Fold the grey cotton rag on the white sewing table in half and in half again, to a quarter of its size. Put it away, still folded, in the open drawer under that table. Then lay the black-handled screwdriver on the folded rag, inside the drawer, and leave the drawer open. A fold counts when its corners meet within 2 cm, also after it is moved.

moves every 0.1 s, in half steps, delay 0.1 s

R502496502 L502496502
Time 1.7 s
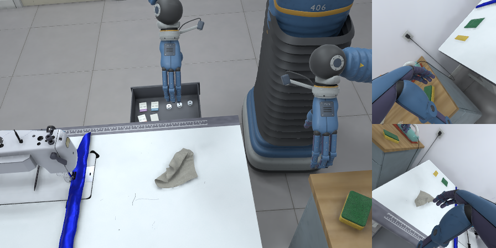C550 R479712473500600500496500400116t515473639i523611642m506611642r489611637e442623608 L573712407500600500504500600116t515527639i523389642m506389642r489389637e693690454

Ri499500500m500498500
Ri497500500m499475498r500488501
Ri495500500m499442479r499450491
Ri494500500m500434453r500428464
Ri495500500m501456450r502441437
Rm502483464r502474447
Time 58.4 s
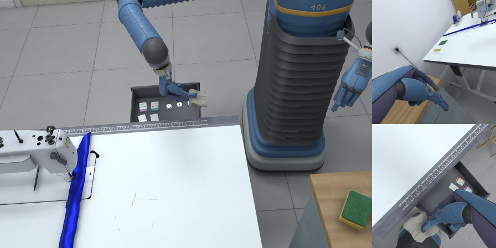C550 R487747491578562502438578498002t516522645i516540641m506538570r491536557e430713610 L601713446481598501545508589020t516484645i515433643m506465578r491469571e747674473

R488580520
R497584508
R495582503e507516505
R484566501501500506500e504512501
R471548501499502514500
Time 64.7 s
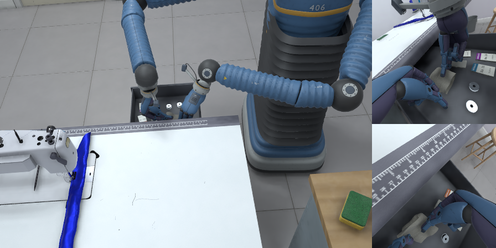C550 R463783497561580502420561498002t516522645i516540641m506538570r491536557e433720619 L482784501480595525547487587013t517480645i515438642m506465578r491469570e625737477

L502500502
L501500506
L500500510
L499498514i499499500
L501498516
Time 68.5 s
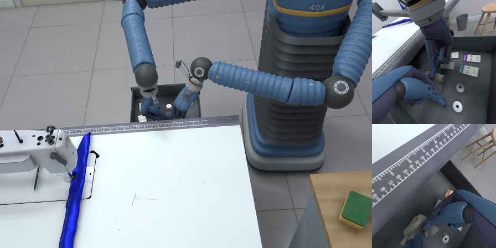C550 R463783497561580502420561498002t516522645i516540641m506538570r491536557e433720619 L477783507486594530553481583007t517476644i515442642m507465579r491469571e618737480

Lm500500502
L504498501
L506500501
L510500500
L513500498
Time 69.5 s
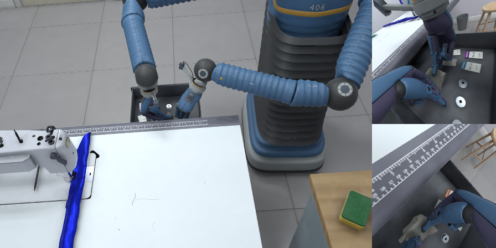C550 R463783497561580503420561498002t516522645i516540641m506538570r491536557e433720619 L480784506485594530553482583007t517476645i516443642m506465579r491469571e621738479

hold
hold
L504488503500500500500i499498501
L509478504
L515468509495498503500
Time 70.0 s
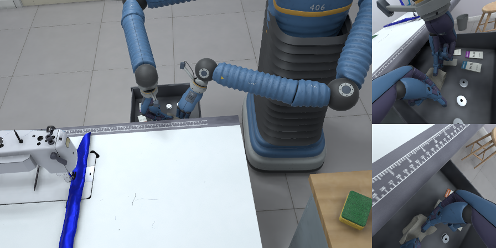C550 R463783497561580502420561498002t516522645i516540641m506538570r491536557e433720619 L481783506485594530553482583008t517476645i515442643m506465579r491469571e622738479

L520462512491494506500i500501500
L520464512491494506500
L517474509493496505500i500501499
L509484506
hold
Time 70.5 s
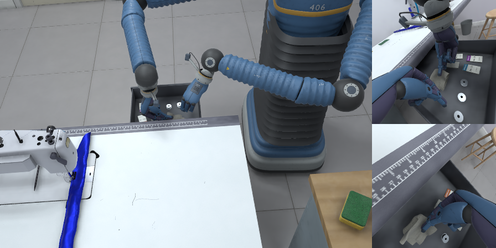C550 R463783497561580502420561498002t516522645i516540641m506538570r491536557e433720619 L485776508480595524551490585007t517476645i515442642m506465579r491469571e625737476

Lt498499499
hold
L502494500
Rt500510500i501497497m500498500r500498503 L506480499m500501502e494488497
Rt499503500i499512500m500496506r500496508 L511462498e495480493
Rt499498500i499521501m500498506r500498507 L515436497t499502499e496472489
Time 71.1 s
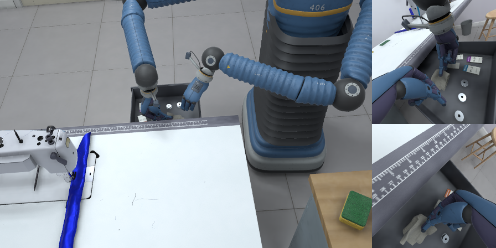C550 R463783497561580502420561498002t516523645i516541641m506538570r491534559e433720619 L485774508480595524551489585005t517474644i515442642m506465579r491469571e626736476

Rt499496500i499522502m500496507r500497508 L519418495m499500502e496466487
Ri500513501m500497506r500499506 L521408494e501434474
R500496502i500509501m500498505 L526408490t499502498e504404464
R488492500m501499504 L533408486e516384458
R476484500500500502500i499507501m501500503 L544416480e532378457
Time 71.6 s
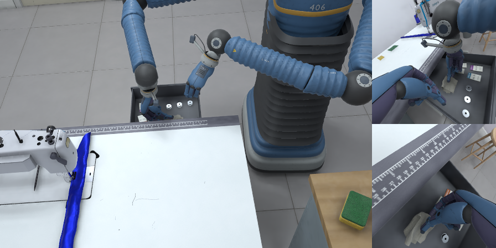C550 R462783497560580502420560498013t516519645i516561641m506534577r491531570e433719619 L491752505480595523551490586003t517471644i515442642m506465581r491469571e628721469

R473474501497500504500 L560426470496506499500t498505499e552390459
R477460502497500508500i499500500m500500503 L574434460492514501500e572396462
R487442502495500515500i500497500 L581448454492516501500i500501500e585408467
R498424502492498523500 L586458450492516501500e590438474
R503418505489498528500 L588466451492514499500e593472478
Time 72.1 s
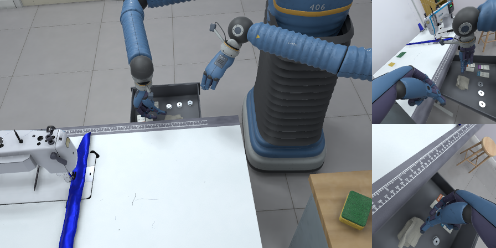C550 R456773496554584500416553496015t517519645i515564642m506534577r491532570e434720621 L508735495481596520558495581003t517472644i515442642m506465581r491469571e645691458

R503416505488498530500i500499500 L588466451492514499500e595484482
R502420502490498533500 L588466449492514501500e598482487
R502428502490498533500 L588468449492516501500i501500500e601484492
R504436503491498529500 L588466449492516499500e600486496
R503442505491498525500 L588466451492514499500e595486501
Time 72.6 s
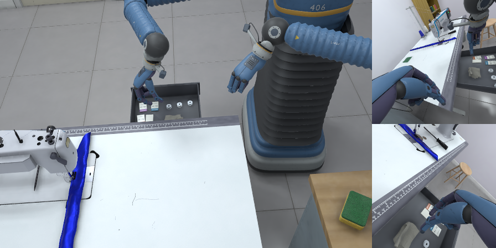C550 R455754497527596491404527490014t517519645i515563642m506534577r491532570e433718622 L532727481483598514569501572004t516472644i516442642m506465581r491469571e674684453

R501456504494500519500 L583470454494512499500e591496504
R500468502496500513500t498500499m500500503 L575470459494512501500i499501500e580514506
R502484500 L557478468494510499500e556516506
L538486478496506499500e536506504
Rm500500503 L520490491
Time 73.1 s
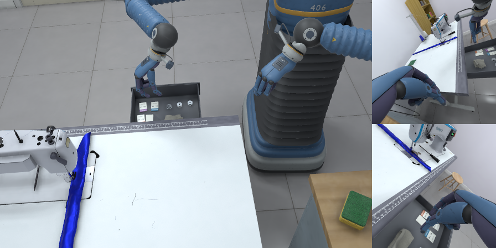C550 R454746497515598487402514489014t516520644i515563642m506535578r491532570e433717622 L551721469485598510576505565004t516472644i515442642m506465581r491469571e697684454

Rt499499499
L502494500
hold
Rt499501499i500498500 L500498502t499504500
R504496503498494500500t499505499i500494500 L488502510502498500500t499507500i500497500
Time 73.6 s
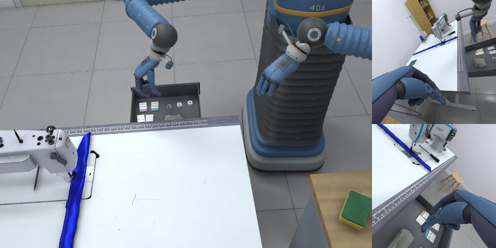C550 R454746497515598487402514489012t517522644i515563642m506535579r491532570e433717621 L552720469485598510576505564004t516472644i515442642m506465581r491469571e700683455

R503500505496484499500m500500502 L470506519504494501500t499507500
R505504507492474499500t498505499i500494500 L448514531506490499500
R507506507488466498500i500494500 L429520542508488499500
R509508508486460498500t499502499i500497499e532536557 L416524550508484499500i499499500e394514493
R511510508485458495500t499504499i500495498m500499498r500500497e534536559 L410526551508482499500e384512500
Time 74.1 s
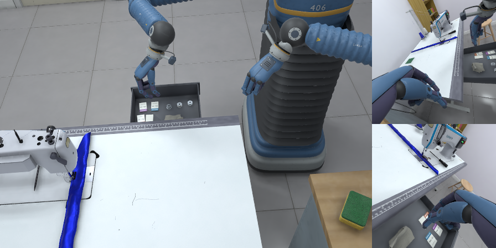C550 R455748497520597485407514467000t516530644i515555643m506535580r491532570e437723628 L539725476484598514571501570011t516478644i516439643m506465581r491469571e687686453

R513510508485456495500t499499499i500498500m500499501r501500500 L407524552510482500500e381518505
R511510508485454495500m500499502r500500501 L407528552510482502500t499501500e384496510
R509508506485454495500r500500502 L407526552510482502500e388472514
R509510508485456495500 L410528551510482500500e389488519
R509512508485456495500 L412538547510482500500e392522523
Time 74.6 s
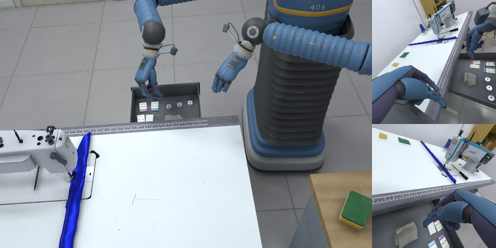C550 R458751499530594483429510430000t517533644i515553643m506535581r491532570e446731642 L514733490482596521558493581012t516478644i515438643m506465581r491469571e658685455

R509512506485456495500 L417548544510482500500e400540527
R509510504485456495500 L428554538508486501500e413562529
R509512504485456495500 L444560531504490501500e430570528
R511514504487456496500 L455568522502494502500e447560525
R515520505487458494500 L463572516e457554523
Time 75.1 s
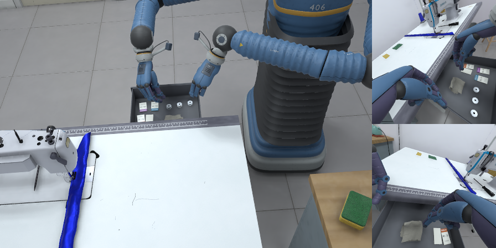C550 R461755500540590485463502407000t517533644i515553643m506535581r491532571e451736649 L494748500480594526548487587012t516478644i515438643m506465581r491469571e634696461

R521538506490462490500 L472574511e467582527
R527558507492466488500 L478578508e476618532
R530566505492468488500 L481576507e480630541
R526564503494470489500 L483574505e483604540
R520548502496478491500 L487558504e484564530
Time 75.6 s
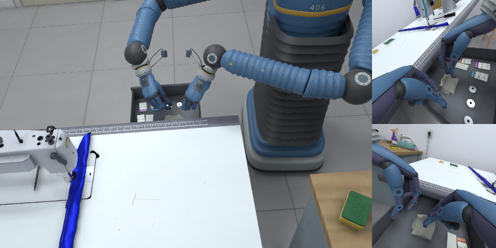C550 R468769501552585493495495400000t517533644i515553643m506535581r491532571e454741649 L486769502479594526547487587012t516478644i515438643m506465581r491469571e627720469

R514530501497486493500 L491540504e488548524
R508514501498492498500 L498518502e491534517
Rt498497500 L502502502
hold
hold
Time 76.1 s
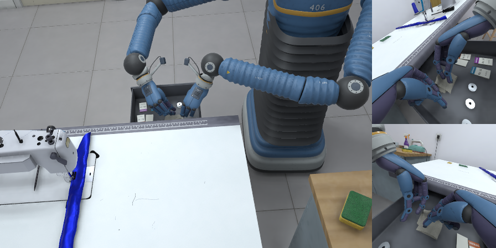C550 R470775501556583497505493400000t516531644i515553643m506535581r491532571e454744647 L484777502479594526547487587012t516478644i515438643m506465581r491469571e627731473

R504510501
R506522501 L500498502
R506528501 L496508499500500498500
R504528501 L492518499502500498500
R504524501 L490524498e487524518
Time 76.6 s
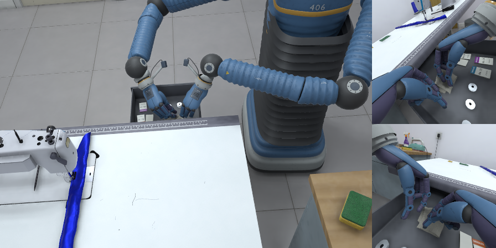C550 R471781501556583497505493400000t516530644i515553643m506534581r491532571e455746647 L484778502479594526547486587012t516478644i515438643m506465581r491469571e626731473

R504516501 L491522496502500500500e488534522
R502506500498500500500 L492516499e488536524
R502500500 L494512499m501501499e488532522
Rm501500500 L496506499e489520514
Rm501500500 Lm501500499e490508508
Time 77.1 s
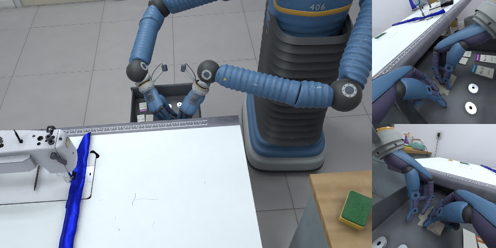C550 R471784501556583497505492400000t516530644i515553642m506534581r491532571e456747646 L481784501480594527547485587012t516478644i515438642m506466581r491469571e625739478

Rm500500499
Rt498500500 Li500499500
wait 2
R502498498t498496500i499503499
R503498494t498491500i500508499 L502498502
R503498492t497487500i499513500 L501498506i500498501
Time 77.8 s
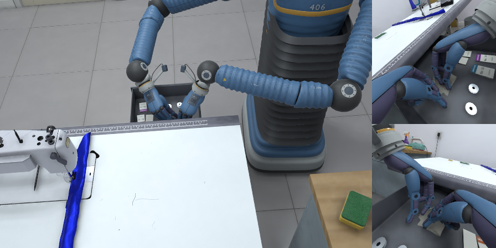C550 R471784500556583497505493400000t516529644i515554641m506534581r491532571e456747646 L481784501479594527547485587011t516478645i515439642m506466581r491469571e624739478

R503498494t497483500i499517500 L500498510
R501498496t497480499i499516500 L502498513
R501500496t497482499i500512500 L501498516
R503500494t497486498 L501498518
R503500494t498505500i501496500 L501496518
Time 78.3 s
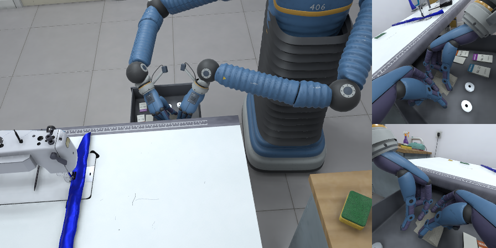C550 R471784498556583497505493400032t516508644i514576641m506534580r491532571e455747644 L481784504479594527547485587011t516478645i515438642m506466581r491469571e624740479

R501500496t499524501i501481496m501500497r500500497 L501496516
R501498496t500540501i503468491m501500496r500500496 L501498516
R503498496t500543498i503468488m500500496 L499498514
R503498496t500530496i502482494m500500496r500501496 L500496510
R503498496t499517497i500495500m500500496 L501498508i500501499
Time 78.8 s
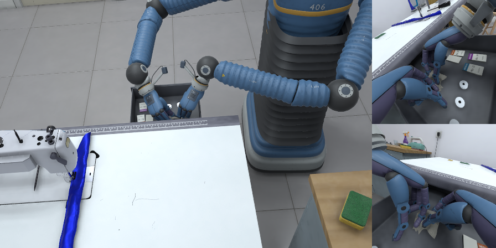C550 R471784497556583497505493400000t517532646i517550635m506537578r491532567e454747643 L481784507479594527547486587012t516478645i515436643m506466581r491469571e623741480

Rt499507498i500500503m500500496r500501496 Li500502499
Rt498504499i499500503m500500496r500501497
Rt498502499i499500502r500501497
Rt498501499i499500501m501500496r500501497
Ri500500501r500501498
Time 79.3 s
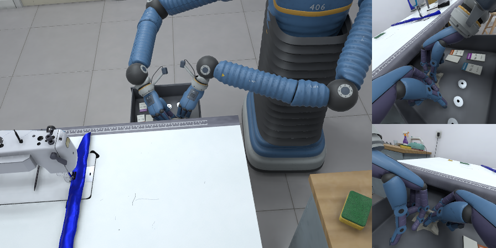C550 R471784496556583497505493400000t517534644i516553640m506538574r491534561e454747642 L480784508479594527547485587012t516478645i515438642m506466581r491469571e623741480

R502498500t498500500i500500501m500498498r500500501
Rm500497499r500499503
Rm500496500r500499504
Rm500497501r500499504
Ri499501501m500498502r500499503 L504490503498502500500
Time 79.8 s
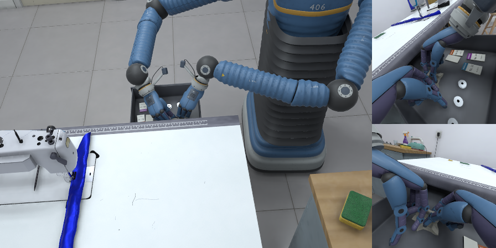C550 R471784496556583497505493400000t517533644i516553641m506536573r491533563e454747642 L480784508479594527547485587011t516478645i515438642m506466581r491469571e623741480

Rt498500500m500498502r500499503 L505478507496506499500
Rm500498503 L507468507496510499500
Rr500500502 L509466506496512499500
L510468502494516499500
Rt498500499m500499502r500500501 L508474499492524501500
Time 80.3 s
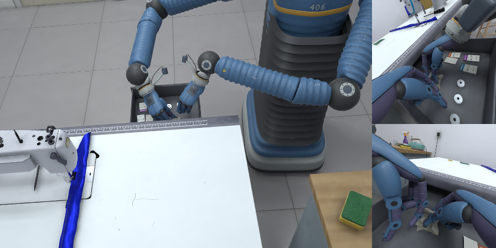C550 R471784496556583497505493400000t517533645i515555642m506535576r491532567e454747642 L482778509482595525554488583011t516478645i515438642m506466581r491469571e623738478

L509478497491528503500e509474483
Rr500500501 L511480496489532502500
Rm500499502 L513480494490532500500t499501499m500499500
L513480494490532500500
L513480494492532501500
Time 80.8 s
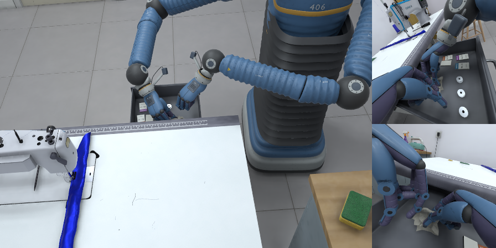C550 R471784496556583497505493400000t517532644i515555642m506535576r491532569e454747642 L485774507488597521575495566011t517477644i515438642m506466581r491469571e627731473

L513482494491532503500
Rm500500502 L511484496493526503500m500500501
L508488499496518501500e501482492
L504492499498510500500
hold
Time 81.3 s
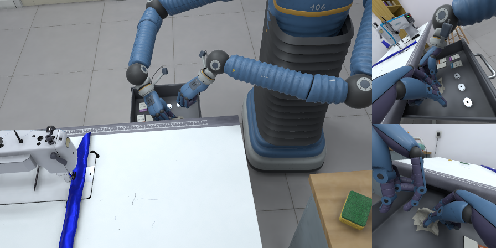C550 R471784496556583497505493400000t517532644i515555642m506535577r491532569e454747642 L487770506491598517588500548010t517476644i515438642m506466581r491469571e631726469

L502496500
hold
hold
R500486502i500499500 L509492497
R496472501t498498500i500500499m500500502r500499501 L515488495
R496464501t498495500i500501500r500499502 L518484491t499503498
